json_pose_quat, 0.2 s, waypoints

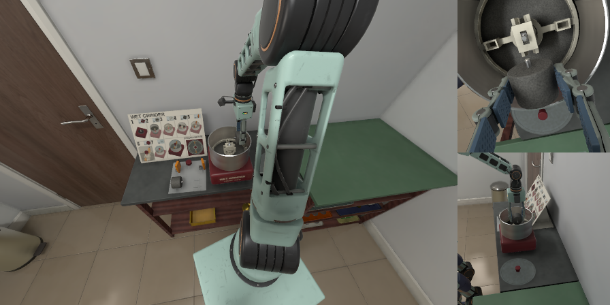R 450 -165 238, -1 0 -100, 96 -27 -1, 56. Base. Camera -8 103 713, 61 -28 -75, -41 -91 0
{"arm": {"position": [0.450, -0.165, 0.238], "rotation": [0.002, -0.798, -0.603, 0.006], "gripper": 0.056}, "base": [0.000, 0.000, 0.000]}

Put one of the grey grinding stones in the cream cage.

{"arm": {"position": [0.450, -0.166, 0.222], "gripper": 0.047}}
